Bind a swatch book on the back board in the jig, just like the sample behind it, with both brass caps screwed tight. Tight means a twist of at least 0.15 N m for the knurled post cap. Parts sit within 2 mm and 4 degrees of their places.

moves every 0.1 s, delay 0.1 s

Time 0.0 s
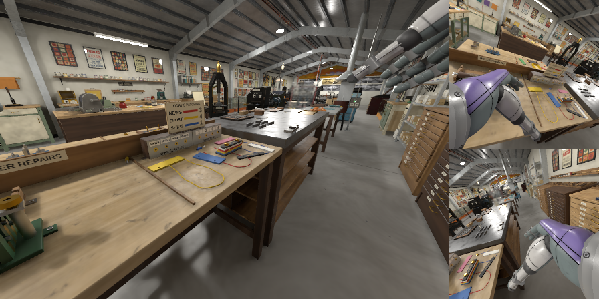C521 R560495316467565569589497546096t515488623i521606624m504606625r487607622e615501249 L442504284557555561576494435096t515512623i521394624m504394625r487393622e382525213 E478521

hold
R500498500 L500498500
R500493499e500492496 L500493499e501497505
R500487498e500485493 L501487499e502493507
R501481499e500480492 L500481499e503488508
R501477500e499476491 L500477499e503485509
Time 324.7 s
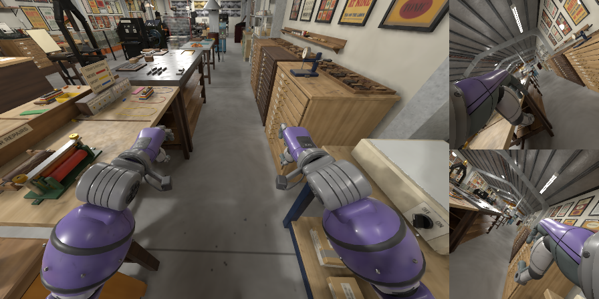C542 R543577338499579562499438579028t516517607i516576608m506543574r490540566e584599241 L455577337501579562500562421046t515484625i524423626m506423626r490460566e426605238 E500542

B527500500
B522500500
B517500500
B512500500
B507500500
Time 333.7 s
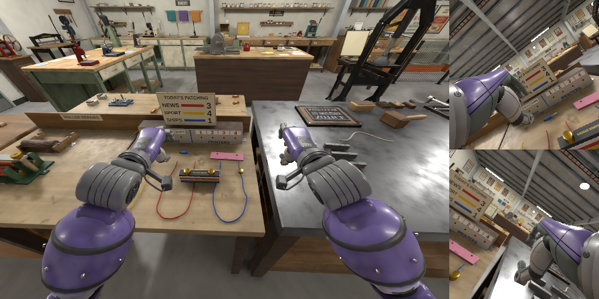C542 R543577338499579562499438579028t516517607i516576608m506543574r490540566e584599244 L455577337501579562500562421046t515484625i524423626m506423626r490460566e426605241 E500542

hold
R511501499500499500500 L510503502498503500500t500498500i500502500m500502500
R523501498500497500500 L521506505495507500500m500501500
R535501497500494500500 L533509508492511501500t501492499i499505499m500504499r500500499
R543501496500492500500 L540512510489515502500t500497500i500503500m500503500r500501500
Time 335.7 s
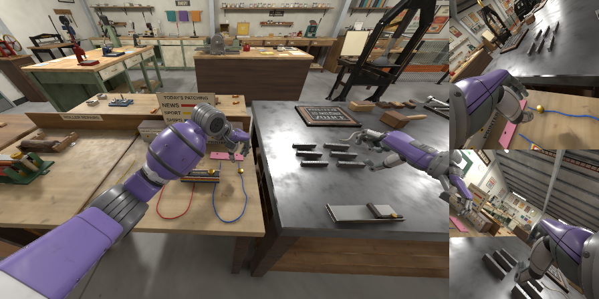C542 R602578332475579556469438572028t516517607i516576608m506543574r490540566e620561215 L514599349501600501424502436036t515479625i524428626m506428626r490460566e442579287 E500542

L506523501
L501515500
hold
hold
hold
hold
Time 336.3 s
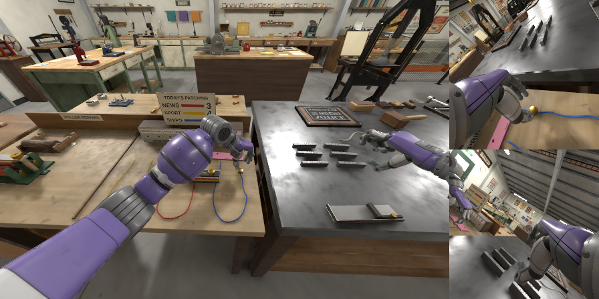C542 R604578332475579556468438572028t516517607i516576608m506543574r490540566e619562216 L516608349501600500421500438036t515479625i524428626m506428626r490460566e445580286 E500542

hold
L499499500
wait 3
L500509501500501501500
L500517502
L500519501
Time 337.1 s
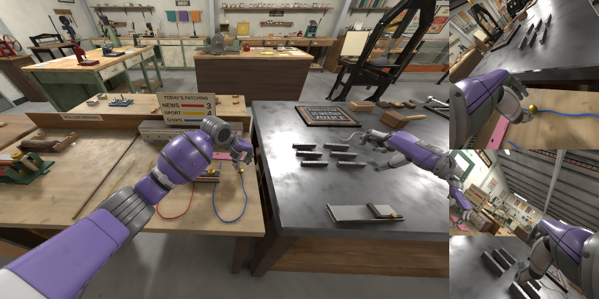C542 R604578332475579556468438572028t516517607i516576608m506543574r490540566e619562216 L516610350500600500421500439036t515479625i524428626m506428626r490460566e445580286 E500542

L500517500
L500515500
L500511500
L500506500
hold
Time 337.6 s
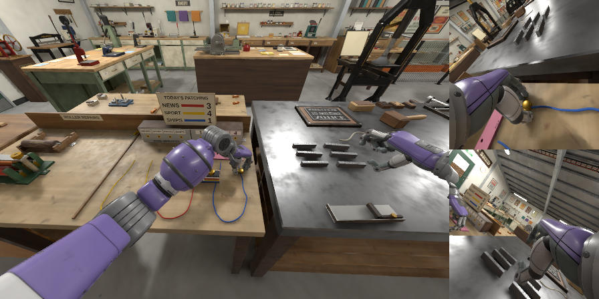C542 R604578332475579556468438572028t516517607i516576608m506543574r490540566e619562216 L516618350500600500421500439036t515479625i524428626m506428625r490460566e446583284 E500542

hold
R490500501500502500500 Lt500494500i500506500m500505500
R480500502500503500500
R477500501500503500500 Lt500494500i500507500m500506500
R477500501500504500500 Lt500495500i500507500m500506500
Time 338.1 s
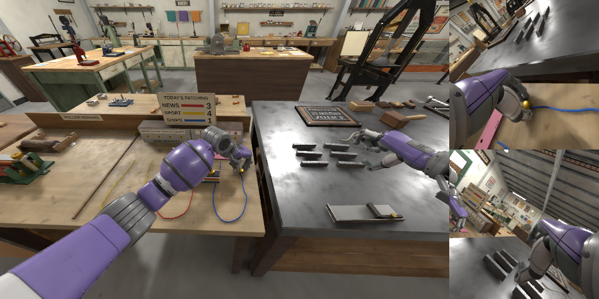C542 R599578333476579557470439573028t516517607i516576608m506543574r490540566e620560216 L516618350500600500421500439027t515474625i524432626m506432626r490460566e446583284 E500542

R478499502500504500500 Lt500495500i500507500m500505500
R479499502500504500500 Lt500495500i500508500m500506500
R478500501500503500500e504487505 Lt499500500i500508499m500506500
R478500501500503500500e498511503 Lt500496499i499505499m500502499
R481499502500505500500e493528502 L499502499500500501500t501489497i499505498m500503498r500500498
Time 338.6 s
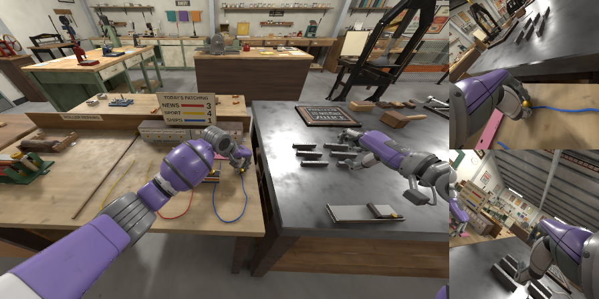C542 R587578333481579558475439575028t516517607i516576608m506543574r490540566e624549216 L516617350500600500421500439017t515472625i524439627m506439626r490460566e446583284 E500542

R481498502500505500500 Lt502482495i498506497m500504497r500500497
R481499502500504500500 Lt502483495i499507497m500505497r500500497
R474501502500506500500 Li498509497m499507497r500500497
R461500503500509500500 Li498510497r500500497
R453498504501511500500 Lr500500497
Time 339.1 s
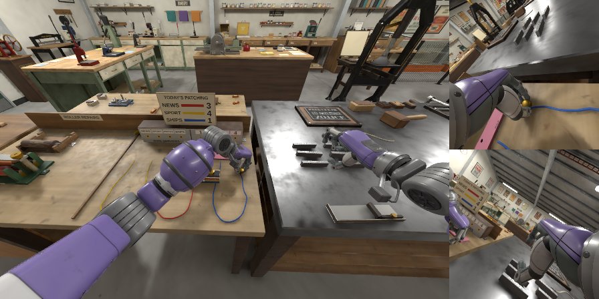C542 R574578334487579560483439577028t516517607i516576608m506543574r490540566e617567220 L516618350500600500421500439015t515469624i524438626m506439625r490460562e446583284 E500542

R451498505501511500500 Lr500499497
R452498505500510500500 L499500500
R454498504500509500500 L499497500r500499497
R462499503500506500500 L500492500
R473499502500504499500 L500487500
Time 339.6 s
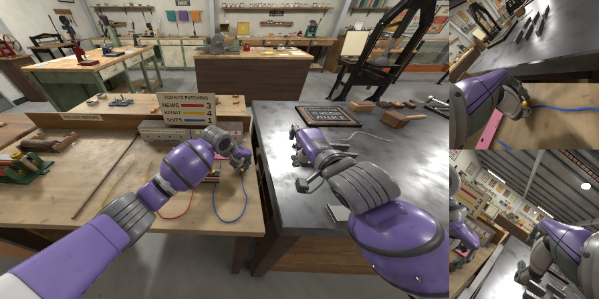C542 R548577337497579562498438579028t516517607i516576608m506543574r490540566e594594238 L516617350499600500421499439015t515469624i524439626m506439625r490458557e446583284 E500542

R484500501 L501482500r500499499
L500477500
L495469499502496498500
L487461497504491495500
L473462494507486493500
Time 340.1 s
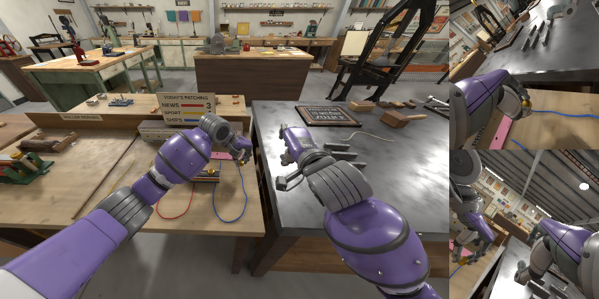C542 R543577337500579562500438579028t516517607i516576608m506543574r490540566e586598244 L514603349502600503424503435015t515469624i524439626m506439625r490457556e444580286 E500542

L461473491509483491500
L454480489510481491500
L451482488512480491500
L453484488513479492500
L453486488514478493500
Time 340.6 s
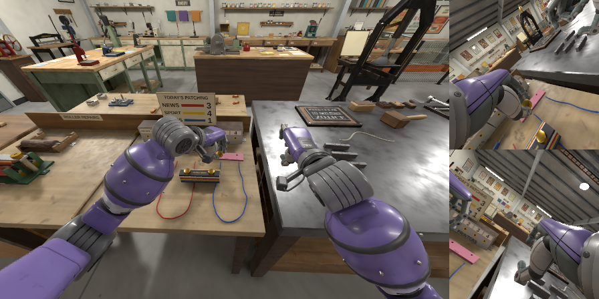C542 R543577337500579562499438579028t516517607i516576608m506543574r490540566e586598244 L492589345514596525452528417015t515469624i524439626m506439625r490457556e426588274 E500542

R500500500 L452485487515478494500
L452485488515479496500
L454485489514480498500
L455486489512482499500
R500500500 L462489491510486499500
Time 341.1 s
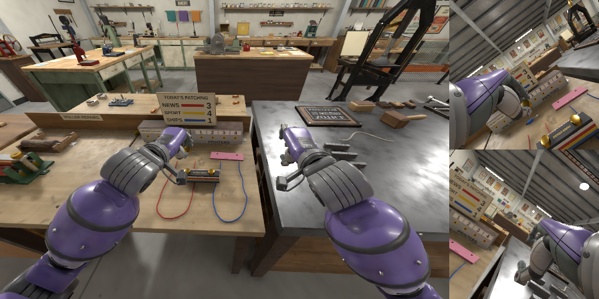C542 R543577337500579562499438579028t516517607i516576608m506543574r490540566e586598244 L466580339507584554489555417015t515469624i524439626m506439625r490457556e414595253 E500542

L472492494507491500500e489499481
L483495497503495501500
hold
L499501500500499500500
hold
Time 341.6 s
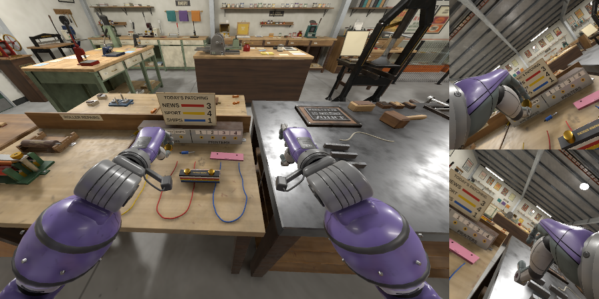C542 R543577337500579562499438579028t516517607i516576608m506543574r490540566e586598244 L455576337500579562499562421015t515469624i524439626m506439625r490457556e409595244 E500542

hold
Le507505499
Le519513496
Le528517494
Le531517494
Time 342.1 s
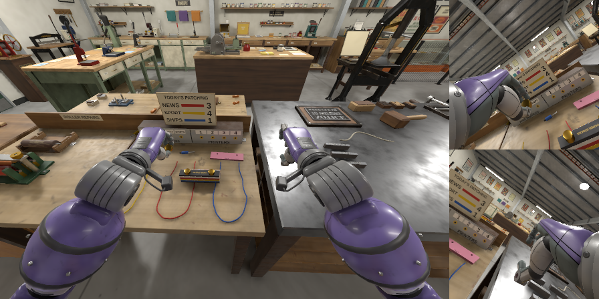C542 R543577337500579562499438579028t516517607i516576608m506543574r490540566e586598244 L455576337500579562500562421015t515469624i524439626m506439625r490457556e413598243 E500542

Le533515494
Le527511496
hold
hold
hold
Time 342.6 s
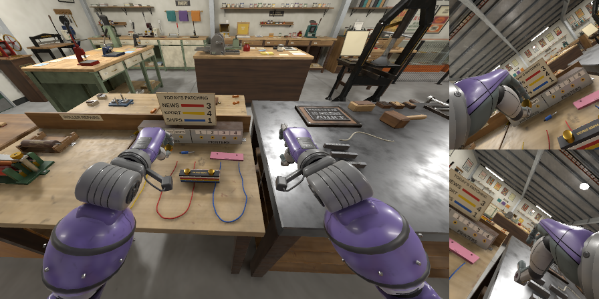C542 R543577337500579562499438579028t516517607i516576608m506543574r490540566e586598244 L455577337500579562500562421015t515469624i524439626m506439625r490457556e427605241 E500542

hold
hold
Re488508497
Re475514494
Re470516494 Lt500484495
Re469514494
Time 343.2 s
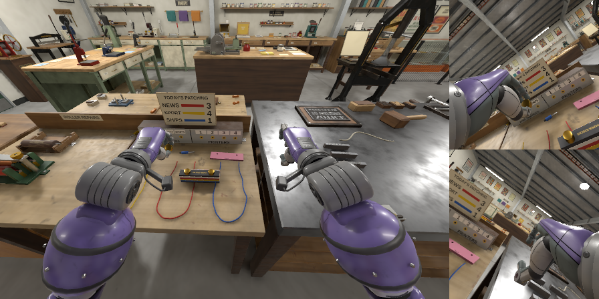C542 R543577337500579562499438579028t516517607i516576608m506543574r490540566e581601243 L455576337500579562500562421015t515469624i524439626m506439625r490457556e427605241 E500542

Re475511496
hold
hold
hold
Lt503484495
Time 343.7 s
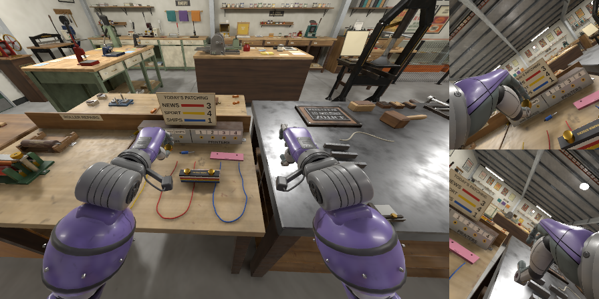C542 R543577337500579562499438579028t516517607i516576608m506543574r490540566e571605241 L455576337500579562500562421015t514469624i524439626m506439625r490457556e427605241 E500542

hold
B500501501
B501502505
B502505512
B503508519
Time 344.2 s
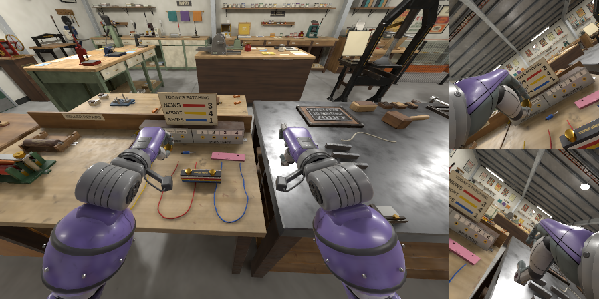C542 R543577337500579562499438579028t516517607i516576608m506543574r490540566e571605241 L455576337500579562500562421015t514469624i524439626m506439625r490457556e427605241 E500542

B505511526
B506514532
B507516538
B508519545
B509522551
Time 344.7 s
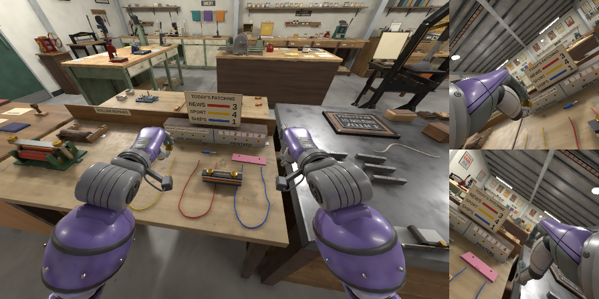C542 R543577337500579562499438579028t516517607i516576608m506543574r490540566e572605239 L455576337500579562500562421015t514469624i524439626m506439625r490457556e428605242 E500542

B510524556
B510526561
B511528565
B512530569
B512531572
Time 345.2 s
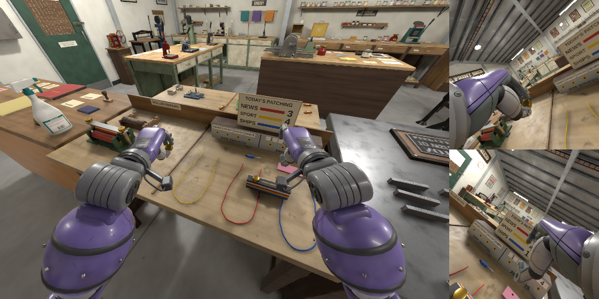C542 R543577337500579562499438579028t516517607i516576608m506543574r490540566e573605238 L455576337500579562500562421015t514469624i524439626m506439625r490457556e429605242 E500542

B512532576
B513534580
L499500500 B513535580
B513536583
B513535583
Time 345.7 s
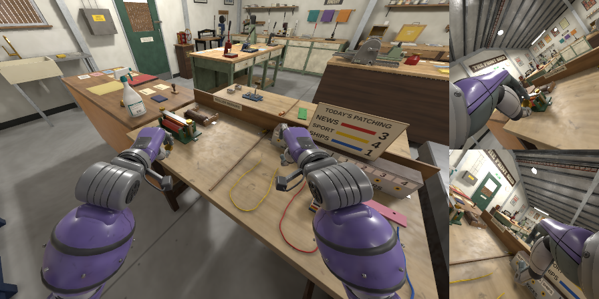C542 R543577337500579561499439579028t516517607i516576608m506543574r490540566e574605238 L455577337500579562500562421015t514469624i524439626m506439625r490457556e430605242 E500542

B513536584
B513536582
B513535581
B513534580
B513533577
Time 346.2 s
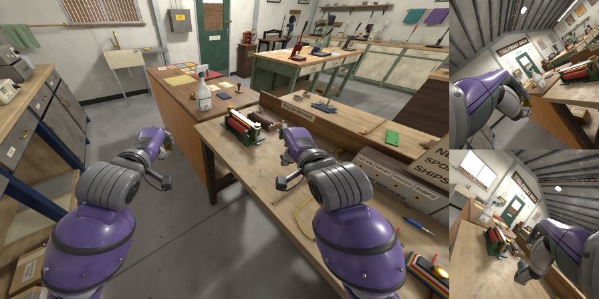C542 R543577337500579561499439579028t516517607i516576608m506543574r490540566e574605238 L455576337500579562500562421015t514469624i524439626m506439625r490457556e430605242 E500542

B512531573
R501500499 B512531572
B511528566
B511527564
B510524557
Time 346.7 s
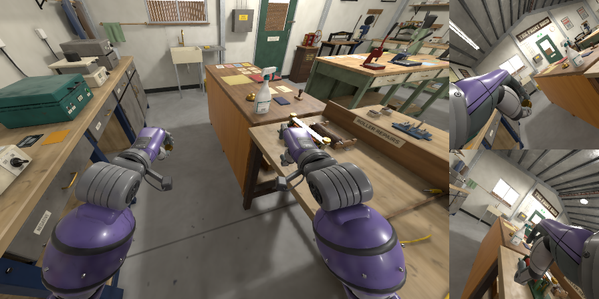C542 R543577337500579561499439579028t516517607i516576608m506543574r490540566e573605238 L455577337500579562500562421015t514469624i524439626m506439625r490457556e429605242 E500542

B509522553
B508520547
B507518542
B506515535
B505512527
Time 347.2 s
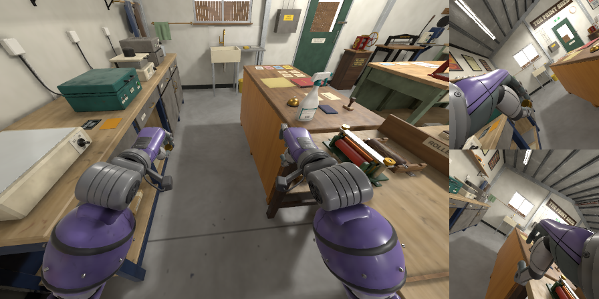C542 R543577337500579561499439579028t516517607i516576608m506543574r490540566e573605239 L455577337500579562500562421015t514469624i524439626m506439625r490457556e428605241 E500542

B504509521
B503506515
B502503507
hold
B504500500
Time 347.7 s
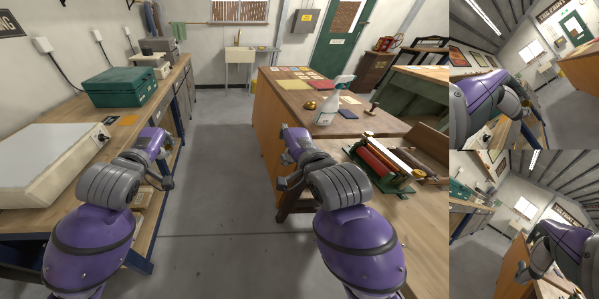C542 R543577337500579562499438579028t516517607i516576608m506543574r490540566e571605241 L455577337500579562500562421015t514469624i524439626m506439625r490457556e427605241 E500542

B508499500
Lt504484495i498510497m501506498 B513500500
B518500500
B522500500
B526500500
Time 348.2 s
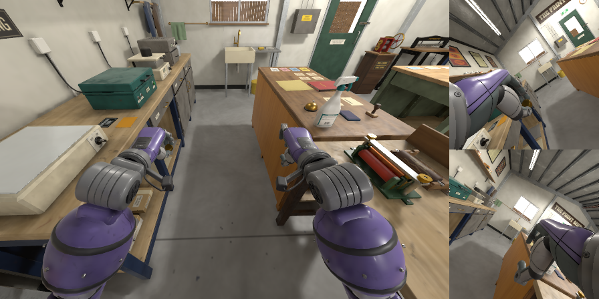C542 R543577337500579562499438579028t516517607i516576608m506543574r490540566e571605240 L455576337500579562500562421015t516469624i524438626m507439625r490457556e427605240 E500542

B529500500
B534500500
Lt501484495 B537500500
B541500500
B545500500
